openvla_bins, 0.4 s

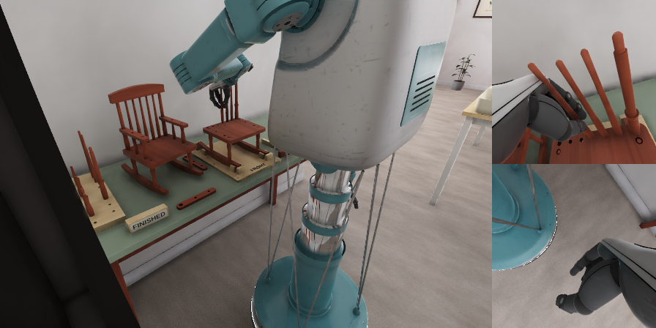R 450 187 1136, 50 87 -2, -56 34 76, 24, tips 15 19 124, 16 74 126, 6 43 74. L -100 -247 1093, 7 72 69, 90 26 -36, 1, tips 14 -37 124, 24 -51 125, 6 -55 125. Base. Camera 1260, 0 -87 -49

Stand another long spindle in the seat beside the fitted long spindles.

128 128 128 128 128 128 65 128 128 128 128 128 128 128 128 128 128 131 130 128 128 128 0 129 130 129 128 128 128 128 128 128 128 128 128
